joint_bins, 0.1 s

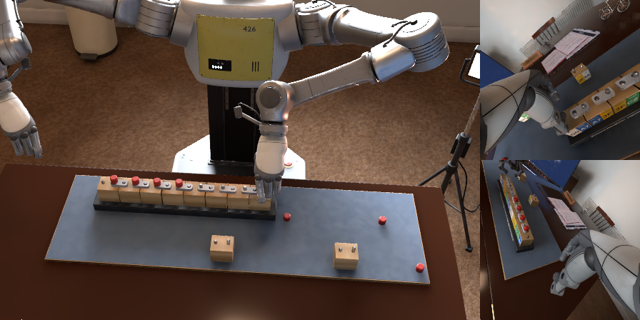R joints 113 103 -106 111 121 -53 -18, 559 -449 181, 0 0 -100, 76 65 0, 16, tips 16 28 123, 17 74 124, 6 47 80, -11 43 71. L joints 107 60 -106 135 52 -69 110, 579 101 99, 5 0 -100, -100 0 -5, 15, tips 16 -29 122, 18 -73 123, 7 -47 80, -11 -43 71. Torso joints 503. Base. Camera 1442 102 1116, -69 -5 -72, -7 100 1

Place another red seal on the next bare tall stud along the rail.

128 128 128 128 128 128 128 39 128 128 128 128 128 128 128 128 128 128 128 128 124 136 127 128 124 132 122 36 128 128 128 128 128 128 128 128 128 128 128 128 128 128 128 128
